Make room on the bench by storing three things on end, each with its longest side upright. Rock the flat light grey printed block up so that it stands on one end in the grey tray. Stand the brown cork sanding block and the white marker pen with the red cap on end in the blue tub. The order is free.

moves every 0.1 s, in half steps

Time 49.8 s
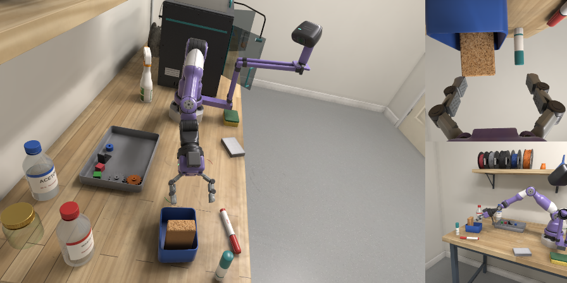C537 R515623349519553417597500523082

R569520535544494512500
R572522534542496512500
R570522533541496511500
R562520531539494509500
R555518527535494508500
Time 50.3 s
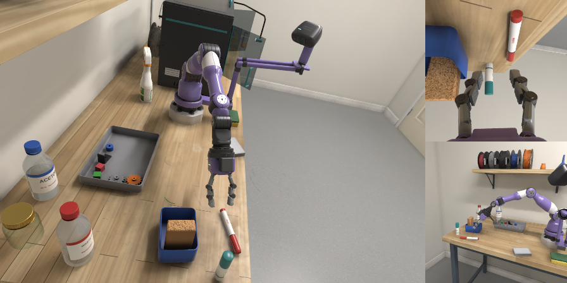C537 R534629358516582445596500528045

R544514522529496508500
R531510517523496506500
R520506512515498504500
R511504507510498503500
R503502503
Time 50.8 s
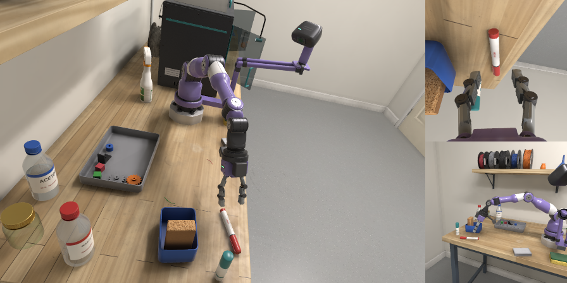C537 R540631362512591459595500530046

hold
hold
R501506496
R502516494
R503528490
R501538488500502500500
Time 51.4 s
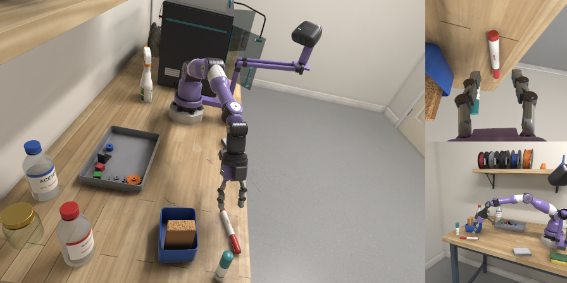C537 R540635360513591460595500530046

R501542488
R502542492
R502536494
R501528496500500500460
R500518500500500500460
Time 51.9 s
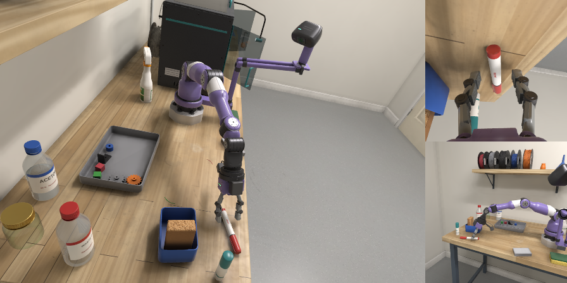C537 R541645358512591460596500529046

R500510500500500500460
R502504501
R500502500500500500462
R500500500
hold
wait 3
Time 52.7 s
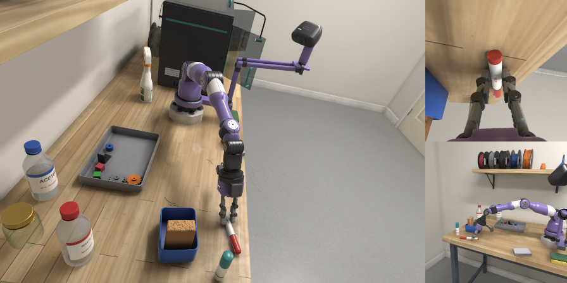C537 R541646358512591460596500529016

R500492500499496502500
R498480499496492505500
R495468496491484512500
R490460497486472521500
R485450496483462533500
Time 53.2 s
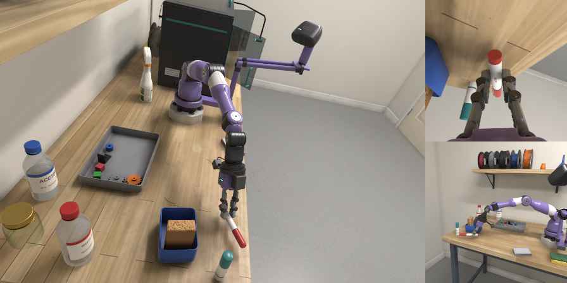C537 R539638358508588454588515545016

R479442494481456540500
R475440493482454545500
R471440492483454549500
R469444492484456552500
R467448491486458552500
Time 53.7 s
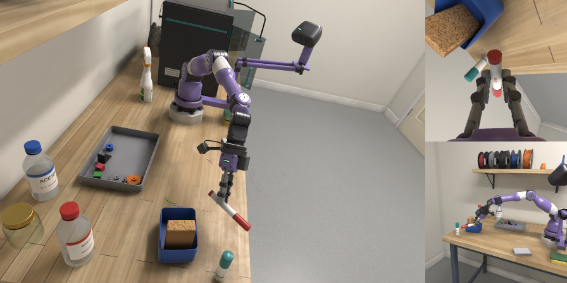C537 R531622356493580440546556569016

R465450491489458555500
R465454491493460558500
R465458491494462561500
R465464492497464564500
R465470492501464565500
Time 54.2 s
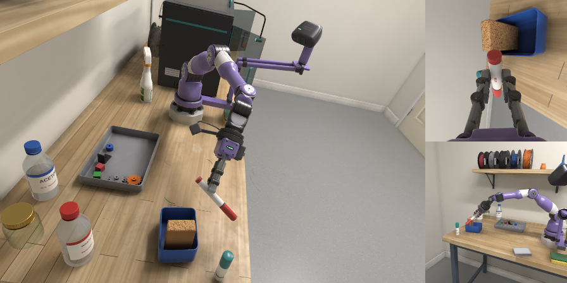C537 R522610353476567430481567572016

R465476491503466565500
R465482491504468568500
R469488492508470569500
R471496494513474568500
R472502495513478566500
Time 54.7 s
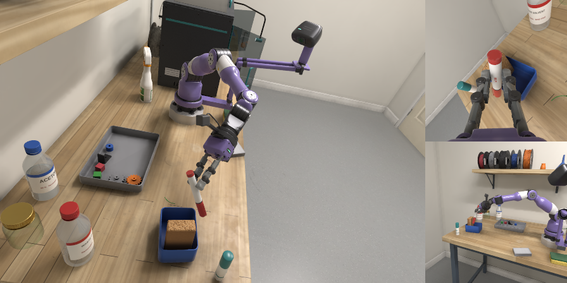C537 R513607351458552425428531562016

R476508496513482558500
R482510497512486547500
R488508497508492531500
R494506498505496518500
R498504499504498509500
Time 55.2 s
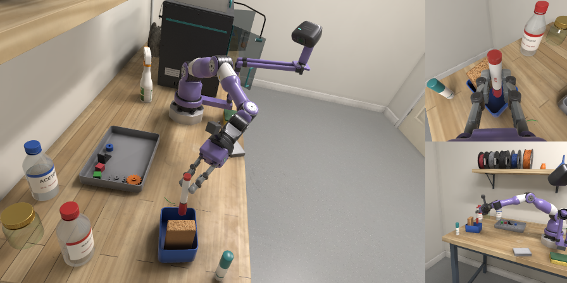C537 R509609350449543425417500556016

hold
hold
hold
R500508500
R500520500
R500538500499500502500
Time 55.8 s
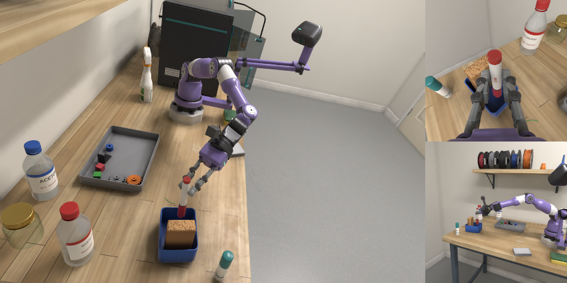C537 R509612350449542425417500556016

R500550500
R500554500
R500552500
R500540500
R502524501
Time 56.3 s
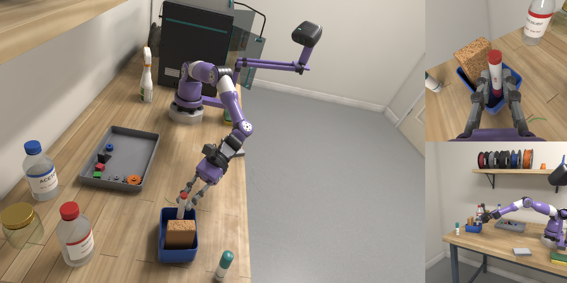C537 R509625350449542425417499556016

R502514501
R500506500
hold
hold
R500500500500500500500
hold
hold
hold
R500500500500500500524
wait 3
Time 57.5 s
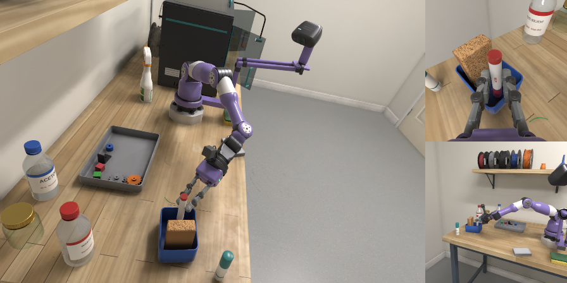C537 R509626350449542425417499556016

hold
hold
hold
hold
hold
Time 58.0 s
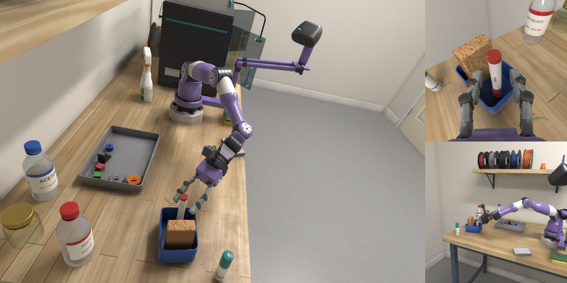C537 R509626350449542425417499556040

hold
hold
hold
hold
hold
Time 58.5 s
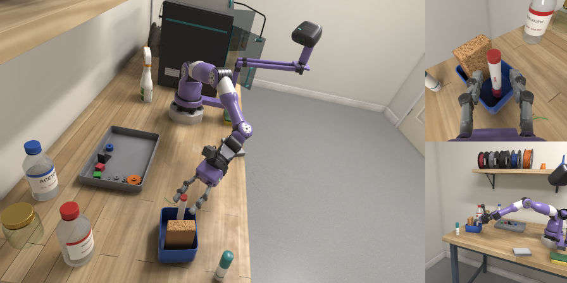C537 R509626350449542425417499556040

hold
hold
hold
hold
hold
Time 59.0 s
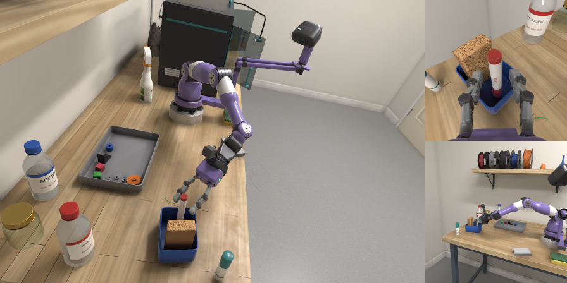C537 R509626350449542425417499556040

R504496507
R508488515
R516472525502500499500
R524462535505498497500
R528472543518490486500
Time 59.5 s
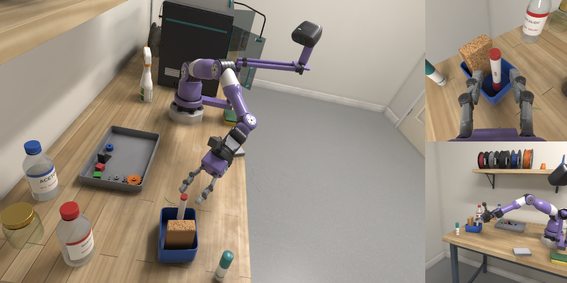C537 R513621356450543425417499555040

R529488547533482476540
R535500561543478472540
R542508576547476473540
R546514589550474476540
R549516596551472481537
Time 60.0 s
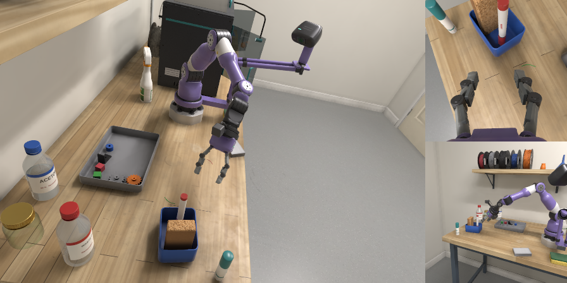C537 R523621374478578442407502537063

R551518601550470485500
R552522605551470487500
R551524609552470491500
R553522610552468493500
R551522609551464495500
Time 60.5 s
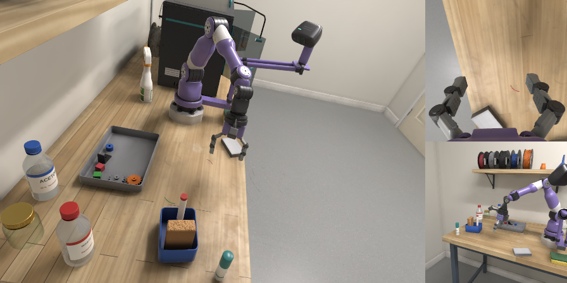C537 R537626404498598480400500510081

R549520609550462499500
R550520607549460503500
R546518599546460506500
R537514585542462507500
R527512568533466507500
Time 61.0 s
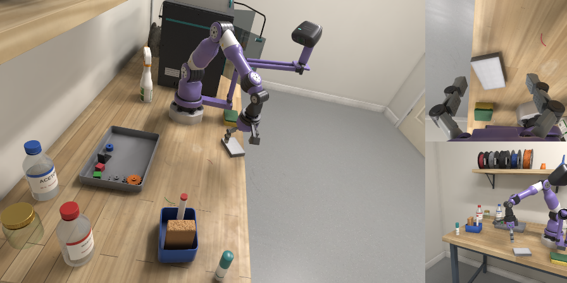C537 R550631431493597522404499473081

R517508544523476506500
R510504525514486504500
R505502512
R501500502502498499500
hold
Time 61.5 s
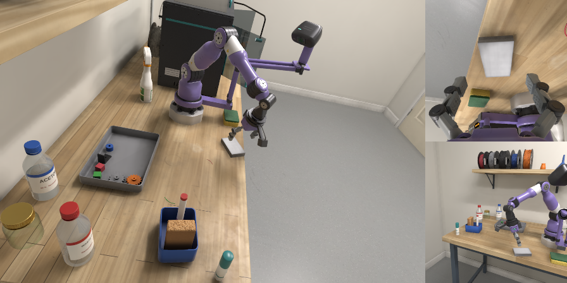C537 R552632438487594531408500461081

hold
R499508502
R499516504
R498528506
R496538507
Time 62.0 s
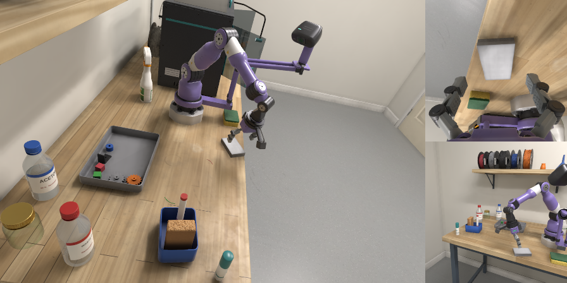C537 R552636438487594531408500461082

R496542507
R496542505
R499536504
R499528502500500500460
R499518502500500500460
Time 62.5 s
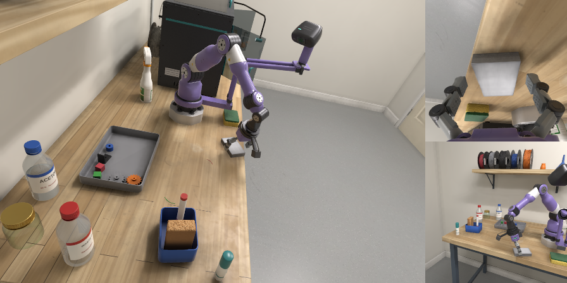C537 R551646440487594532408500461082

R500510500500500500460
R500506500
hold
R500500500500500500460
R500500500500500500460
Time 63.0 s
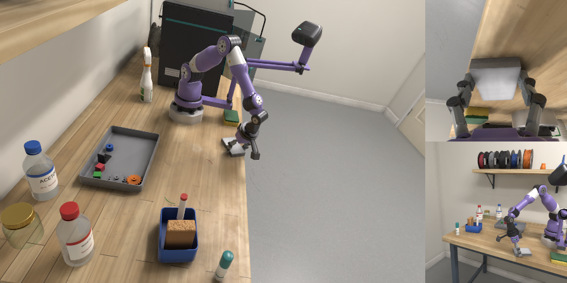C537 R551648440487594532408500461059

R500500500500500500490
R500500500500500500490
R500500500500500500490
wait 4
R498490499
R492476498500502500500
R477462494498506501500
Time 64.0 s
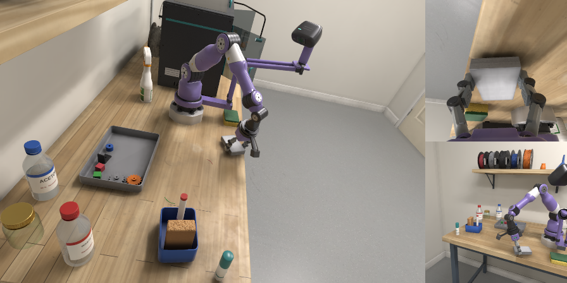C537 R550644439487594531407500462059

R458448488494514500500
R434440482487530501500
R414436474481544503500
R400440471478548506500
R390446470475550508500
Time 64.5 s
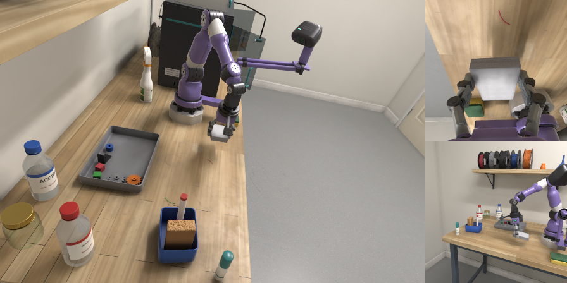C537 R528628433495598518400496497059

R384450469475552510500
R383456466476552512500
R383464466476552512500
R378470467475552514500
R376476466475554516500
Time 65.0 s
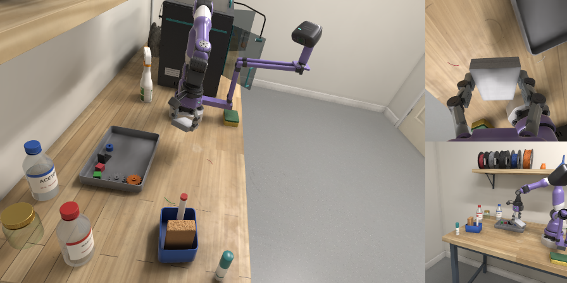C537 R495617424491600498412493547059

R375484466474556518500
R375492466476556520500
R375502466475558522500
R378514469475560524500
R386522471476558527500
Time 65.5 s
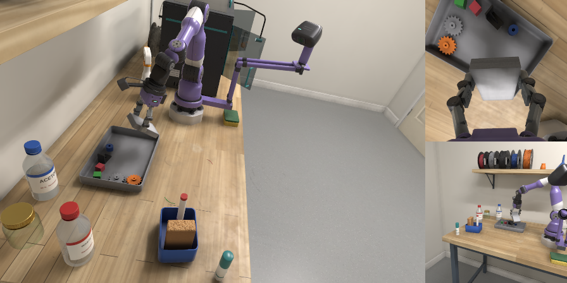C537 R462618415468594487451496587059

R407528477481550526500
R430528483486540521500
R455522490489528516500
R475516493493516511500
R488508497
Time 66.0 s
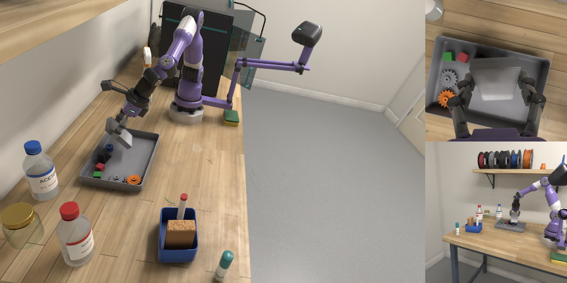C537 R448624412451587489477500597059

hold
hold
hold
R500508500500502500500
R500520500
R500532500
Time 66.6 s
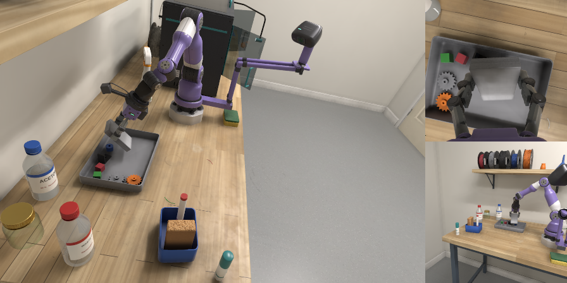C537 R447627412451587489478500598059

R500540500
R502536501
R502524501
R506508502497500510500
R514498504496500524500
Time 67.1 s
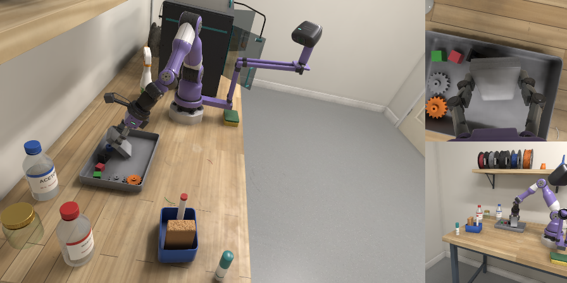C537 R448634412446583488478500598059

R520494503494500531500
R522494504492500535500
R523494506492500537500
R523496506492500537500
R524498504492500537500
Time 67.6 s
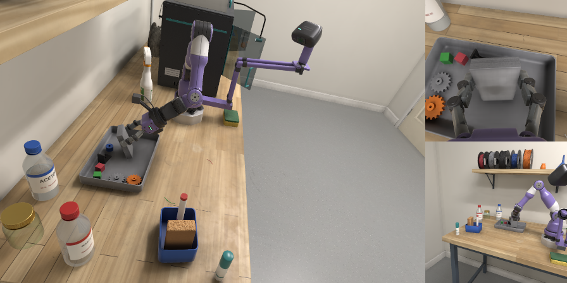C537 R455632413421559482478500598059

R524500504492500537500
R521500506493500533500
R518500503495500528500
R512502501495500517500
R506502502497500510500
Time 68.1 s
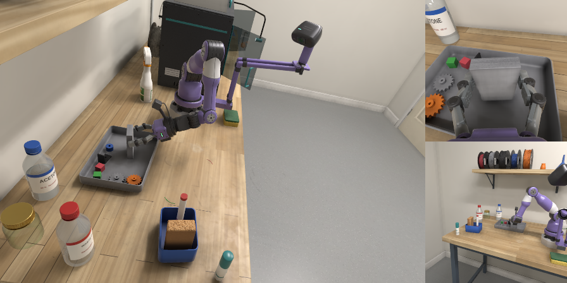C537 R459632414409536479478500597059

hold
hold
R500500500500500500523
hold
hold
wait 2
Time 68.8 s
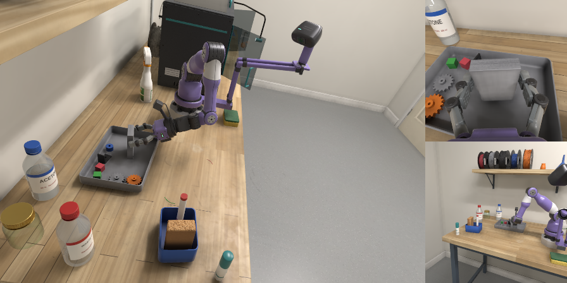C537 R459632414409535479478500597069

hold
hold
hold
R502500501
R508494502
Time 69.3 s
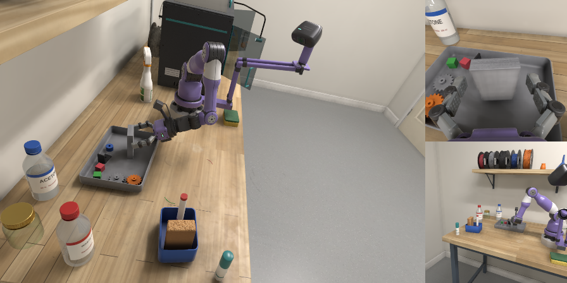C537 R460632414409535479478500597082

R515484504
R531468506
R543452510
R551438512
R553434512
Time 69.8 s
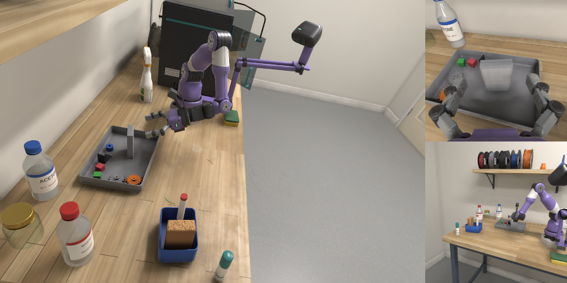C537 R471620417409535479477500597082

R539450509
R524470504
R512486503
hold
hold
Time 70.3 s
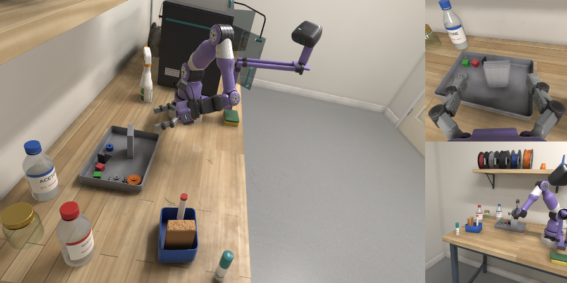C537 R476614418409535479477500597082

hold
hold
hold
hold
hold
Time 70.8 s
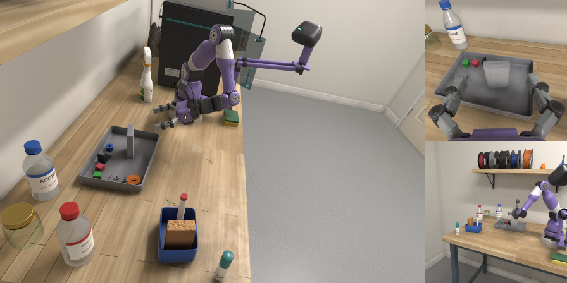C537 R475614418409535479478500597082

hold
hold
hold
hold
hold
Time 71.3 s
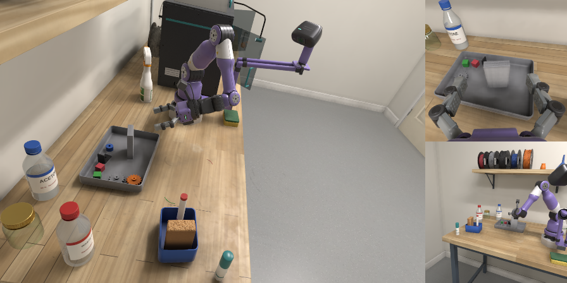C537 R475614418409535479478500597082

done
